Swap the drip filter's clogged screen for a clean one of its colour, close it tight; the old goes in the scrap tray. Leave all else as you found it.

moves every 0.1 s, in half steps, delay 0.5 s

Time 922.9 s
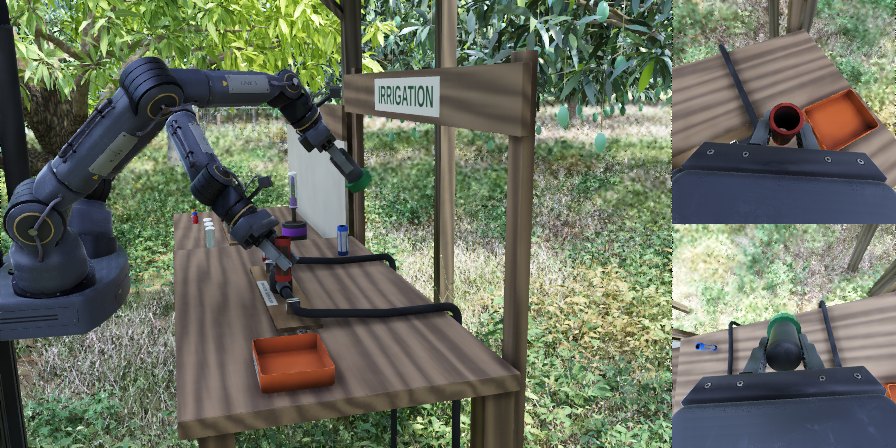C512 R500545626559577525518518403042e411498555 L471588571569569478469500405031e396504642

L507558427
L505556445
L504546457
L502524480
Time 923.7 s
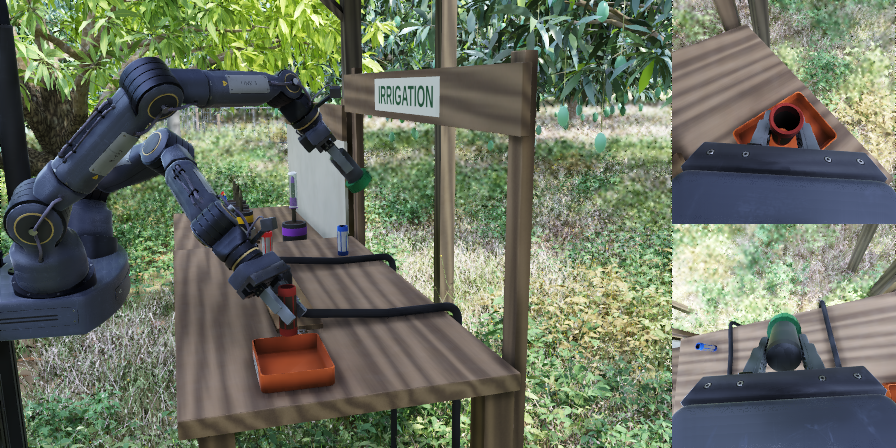C512 R501545626559577525518518403042e411498555 L476602532566568467455500411031e400534616

hold
L498506502
L496518502
L496536502
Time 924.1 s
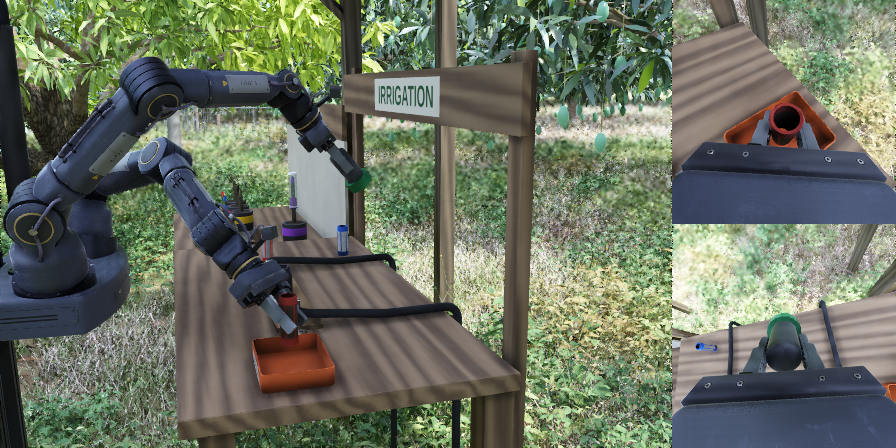C512 R501545626559577525518518403042e411498555 L476605530566567467455500411031e399538613

L496548500
L496550502
L498536502
L498518502
hold
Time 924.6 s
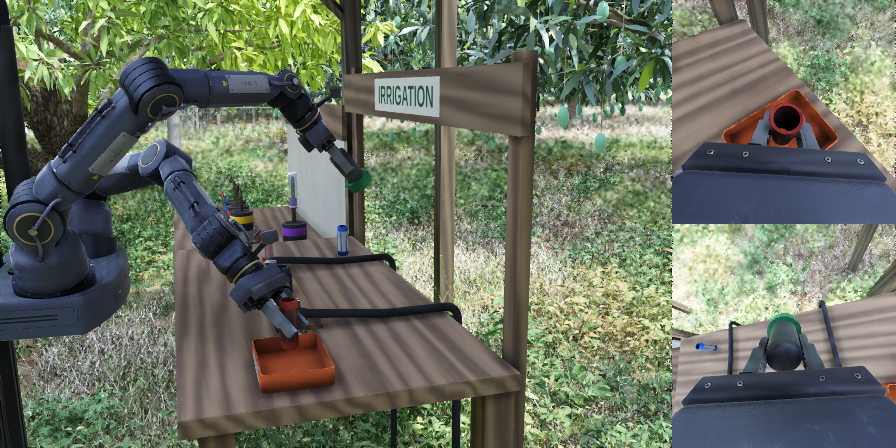C512 R501545626559577525518518403042e411498555 L476607531566567467455500411031e399540613

hold
hold
hold
hold
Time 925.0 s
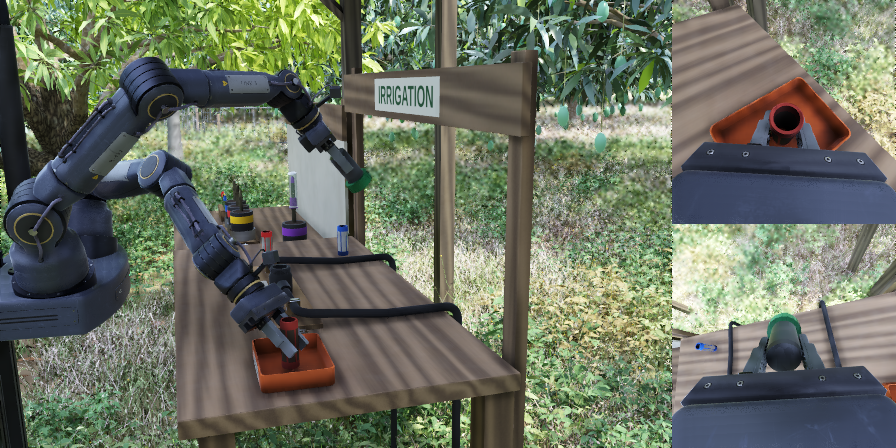C512 R501545626559577525518518403042e411498555 L476616530566567467455500411031e399545611

L496498504
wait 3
L498498502500502500537
hold
hold
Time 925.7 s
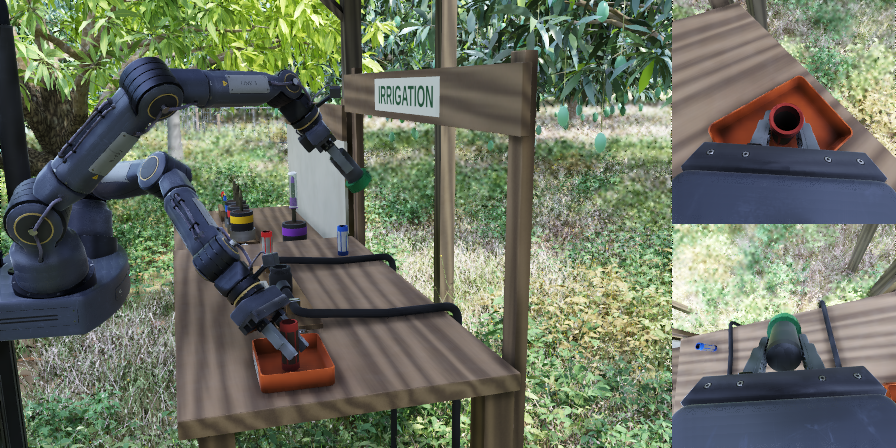C512 R501545626559577525518518403042e411498555 L476617531566567467455500411031e399546611

hold
hold
hold
hold
hold
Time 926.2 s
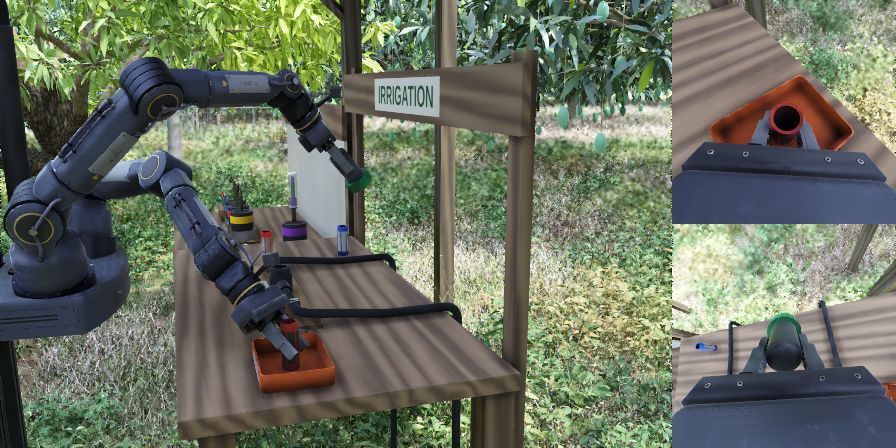C512 R501545626559577525518518403042e411498555 L476617531566567466454500411036e399546611

L494490503
L492480505
L487458507
L479436510
L472416519500498500500e499424528
L469412529e497418536
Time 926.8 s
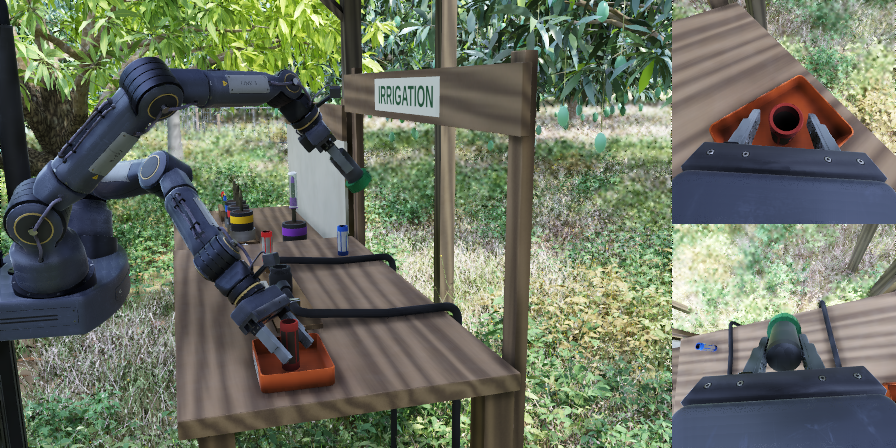C512 R501545626559577525518518403042e411498555 L476617531566567466454500411068e399546611

L468422545500494502500e494418545
L470442567500488504500
L472466589501484506500
L474484607501480508500
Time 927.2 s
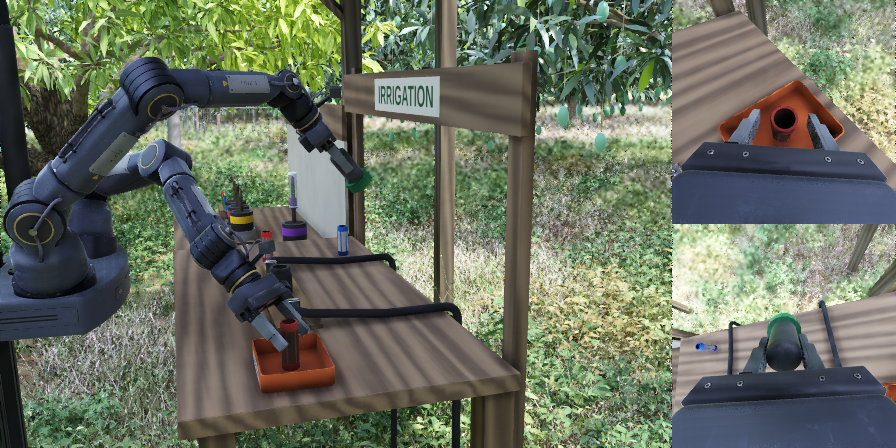C512 R501545626559577525518518403042e411498555 L474609532566567466454500411068e399537613

L475496619501476510500
L476500623501476508500
L476500623501476508500e490452561
L475500621501476508500e490458561
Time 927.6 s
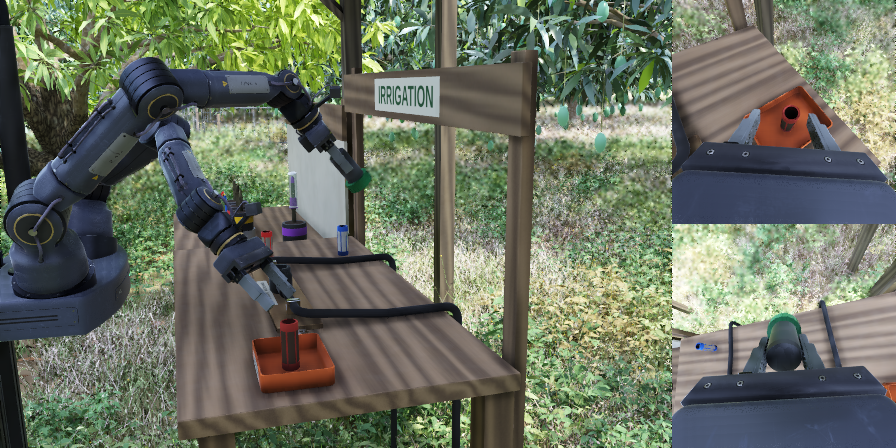C512 R500545626559577525518518403042e411498555 L468594541567568469459499409068e397520622

L476500623501474508500e486460560
L474500623501474506500e481464556
L474500623501476506500
L475500621502476504500
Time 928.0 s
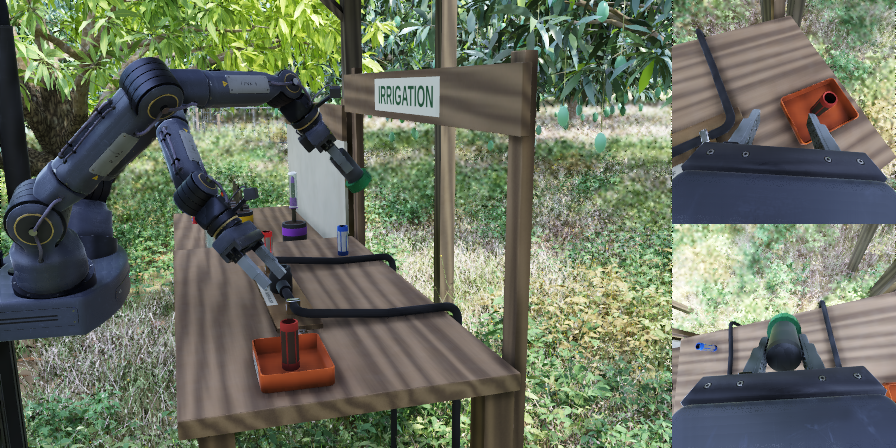C512 R501545626559577525518518403042e411498555 L463592564567572479473498404068e394506634

L475498619502476504500
L475498621502474504500
L474498623500474504500
L475498621500476502500
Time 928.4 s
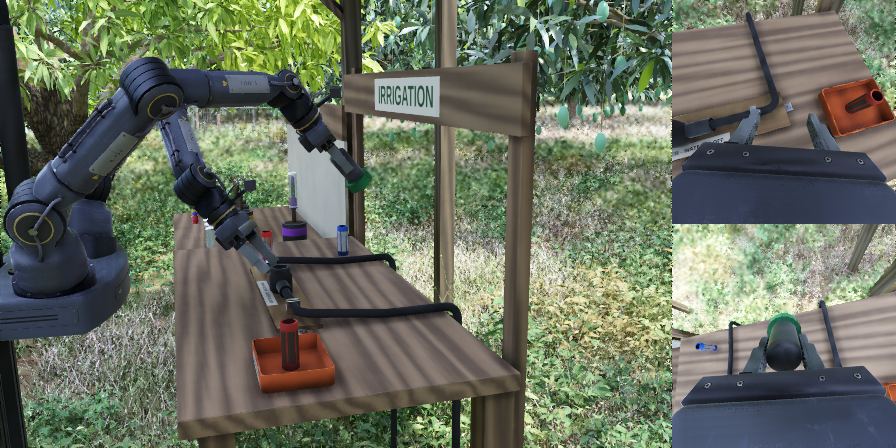C512 R501545626559577525518518403042e411498555 L458592589566575491490497401068e391497646

L475498617502476502500
L473498619502474502500
L473498619502474502500
L473498621502476500500
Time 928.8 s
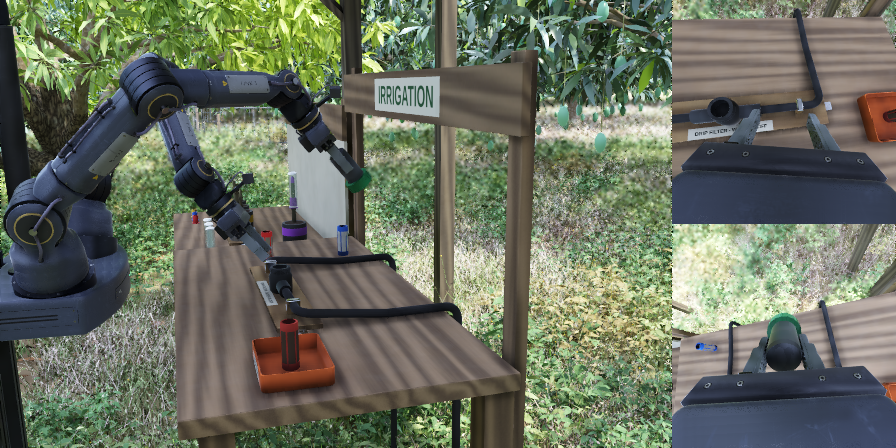C512 R500545626559577525518518403042e411498555 L453592614564577503507498400068e385490657

L473498619502476500500
L475496617502476500500
L473496619504474500500
L473496617504476498500
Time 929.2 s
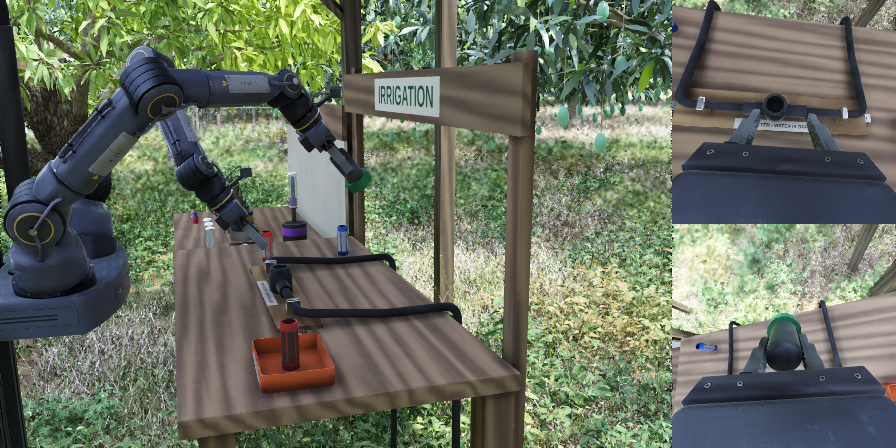C512 R500545626559577525518518403042e411498555 L448592639562577515525498403068e379486668

L473498617504476498500
L475496617502476498500
L473496619504476496500
L473496619504476496500
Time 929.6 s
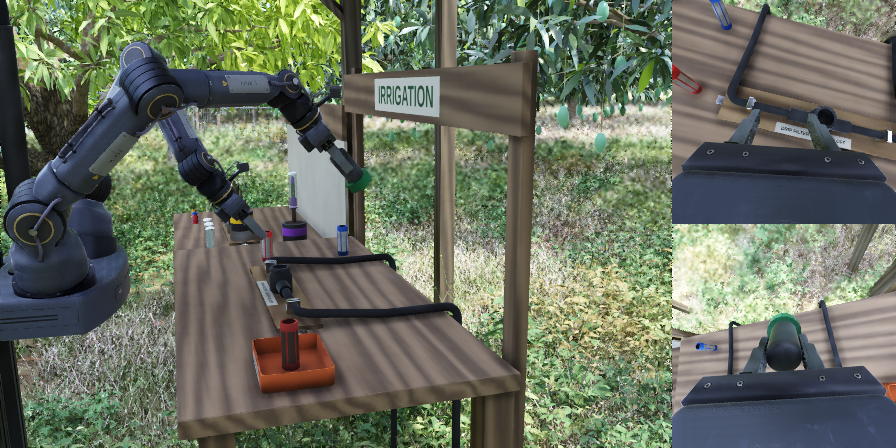C512 R500545626559577525518518403042e411498555 L443591664558577526542499409068e372483677

L478506607504478496500
L487518596504480496500
L493532575502486498500
L503538550502492498500
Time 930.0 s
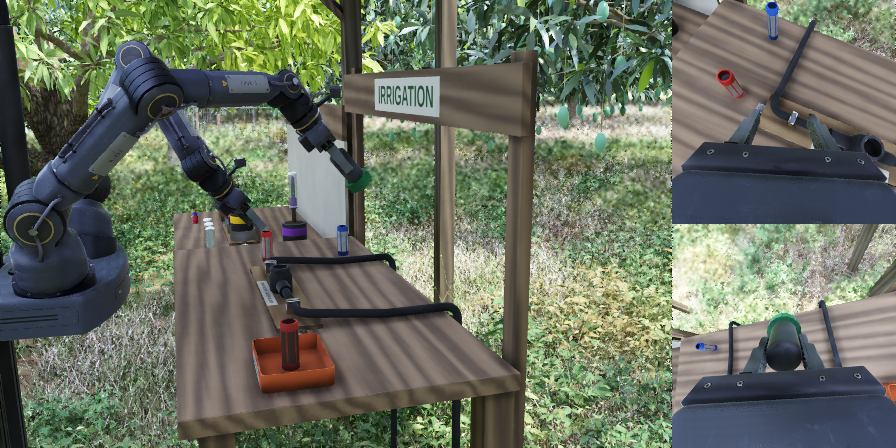C512 R500545626559577525518517403042e411498555 L438591688553576537557500418068e366482685

L505532528
L501516510
L498504500500500500500
hold
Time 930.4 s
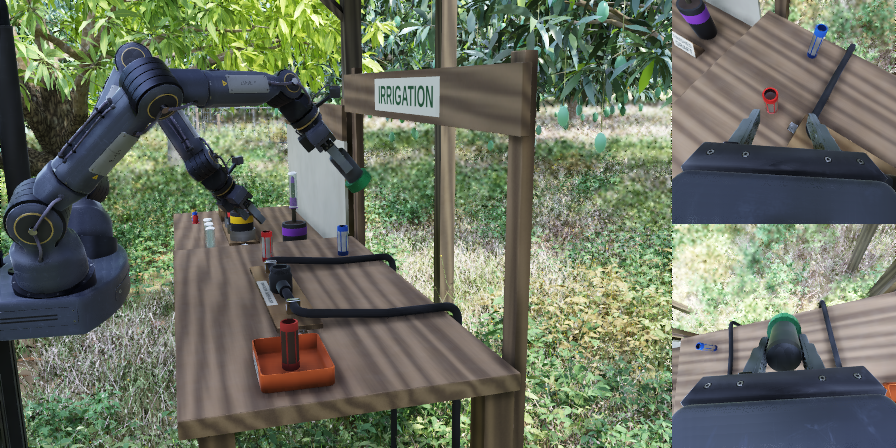C512 R500545627559577525518517403042e411498555 L434592711549573547569500428068e364483691

hold
hold
hold
hold
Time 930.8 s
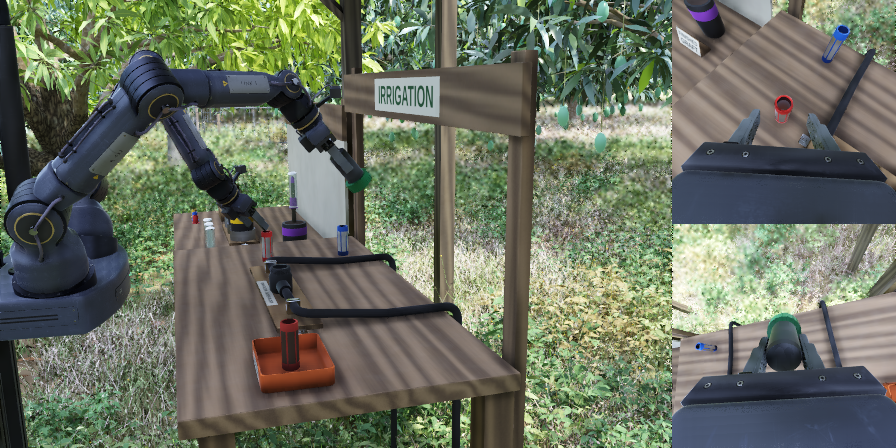C512 R501545627559577525518517403042e411498555 L435599719548573549572500430068e370487694

L500498498
L500498496
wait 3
L500508502
L505520508
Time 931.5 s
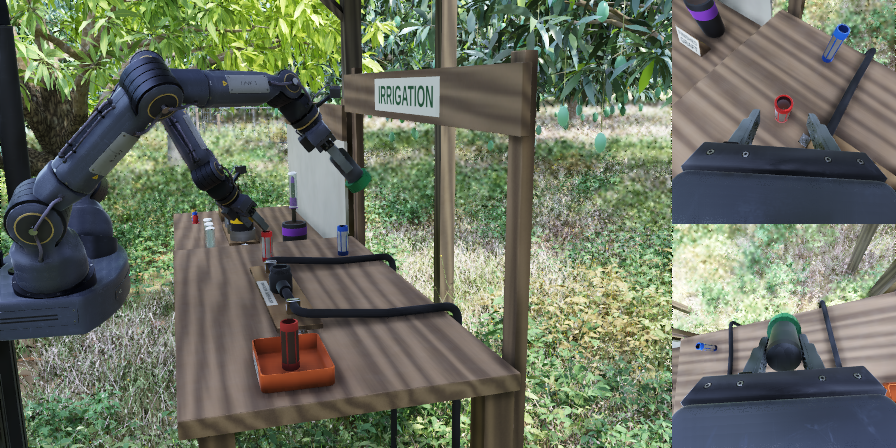C512 R500545627559577525518517403042e411498555 L435599719548573549572500430068e370487694

L511538515
L518550518500500500482
L520558524
L523558526
L520548524
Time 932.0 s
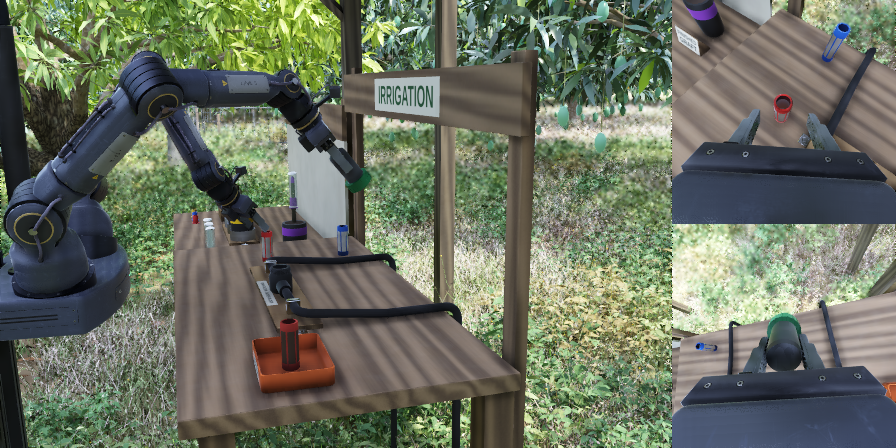C512 R500545627559577525518517403042e411498555 L435600719548573549572500430068e371487694

L518534520
L511520513
L507510507
hold
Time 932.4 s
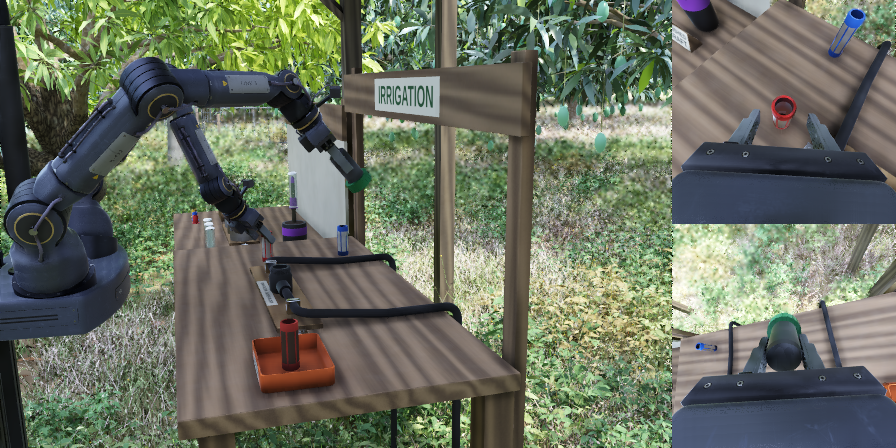C512 R501545627559577525518517403042e411498555 L440611723547573549572500430068e379495698

hold
hold
L498498498500500500477
hold
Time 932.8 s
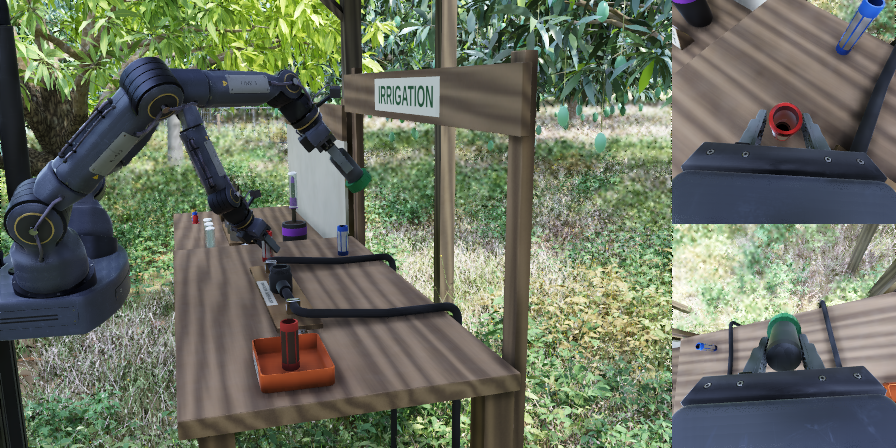C512 R500545627559577525518517403042e411498555 L443618727548573549572500430050e385503701

hold
hold
hold
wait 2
L498498500500500500495
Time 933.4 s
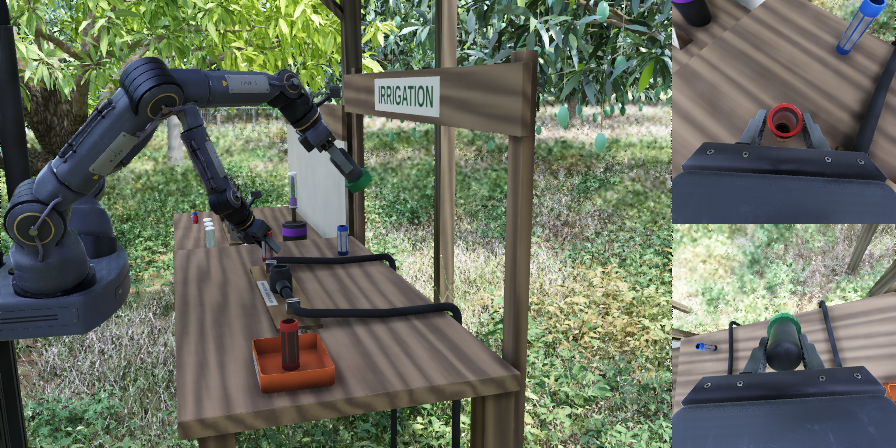C512 R500545627559577525518517403042e411498555 L444618727548573549572500430048e385503701

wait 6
L500492498
L500484496
L501468488
L502452480
L505432465
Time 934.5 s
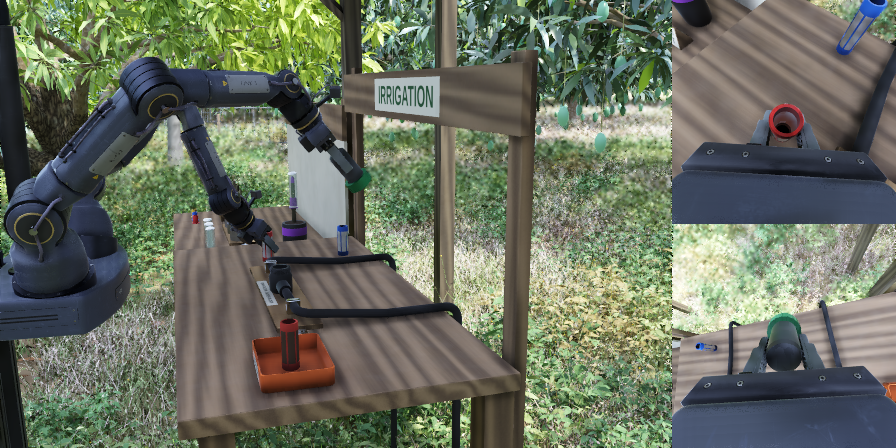C512 R500545627559577525518517403042e411498555 L444618727548573549572500430031e385503701

L508420453
L512420437500506500500
L515428426500514502500
L516448416498522502500
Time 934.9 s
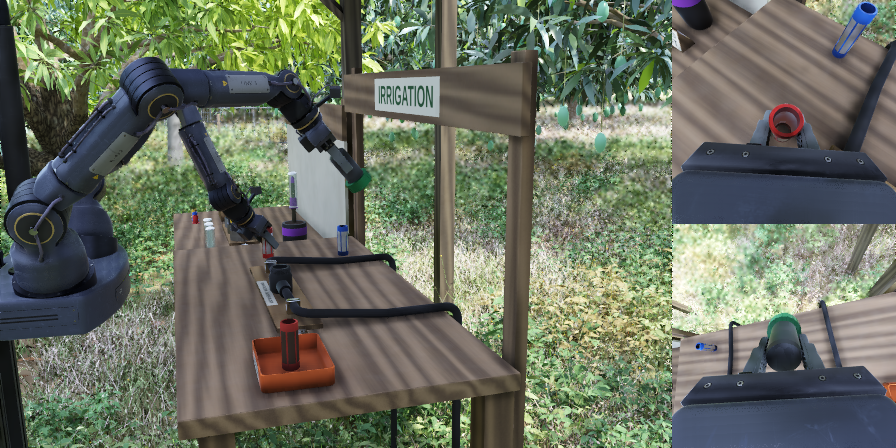C512 R500545627559577525518517403042e411498555 L444614726548573549572500430031e384501700

L519462408498530502500
L522472399498536502500
L522478395498538502500
L522480397498538500500
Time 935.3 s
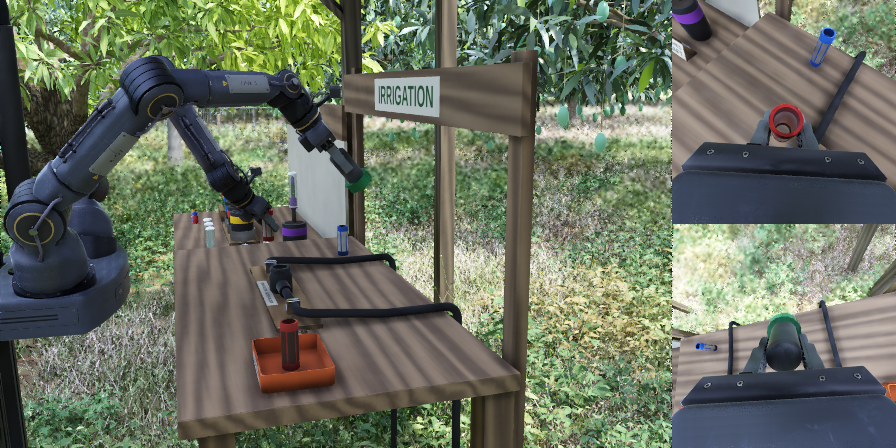C512 R500545627559577525518517403042e411498555 L446599715549573547570500428031e377490691

L522478397500538498500
L522478393500540496500
L520482396500538496500
L520490396500532498500
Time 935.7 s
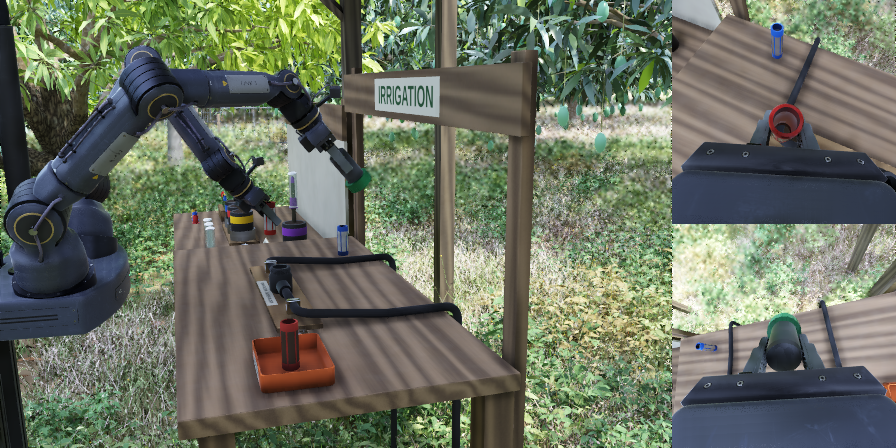C512 R500545627559577525518517403042e411498555 L451591695557575535552500415031e372485685

L520500396502522498500
L520514396502514498500
L519524404500506498500
L515524422
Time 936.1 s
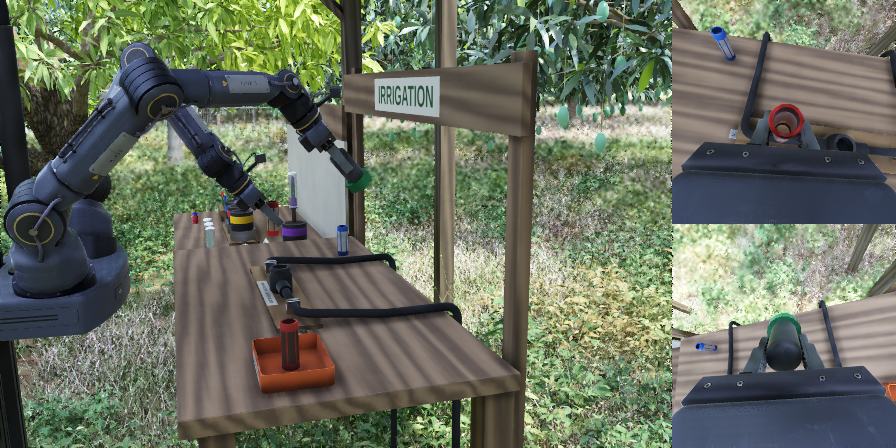C512 R500545626559577525518517403042e411498555 L455587674565574518526500404031e371483682

L510518439
L505510465
hold
hold
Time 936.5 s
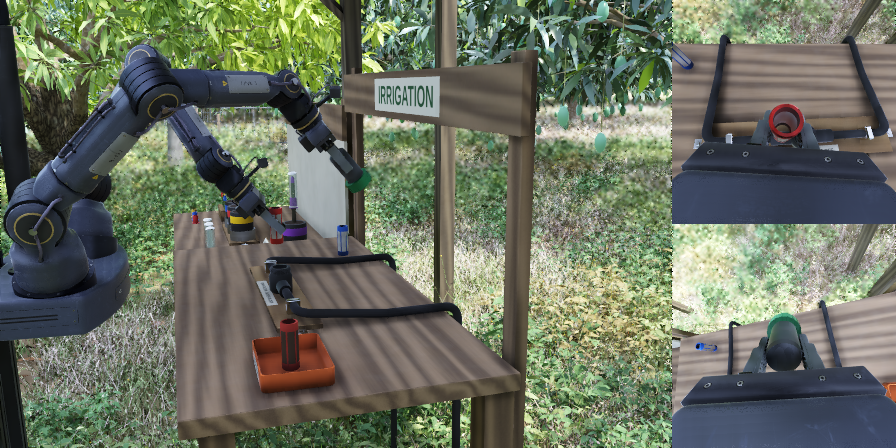C512 R500545626559577525518517403042e411498555 L460588652568573509512501401031e376485675

hold
hold
hold
L498498502
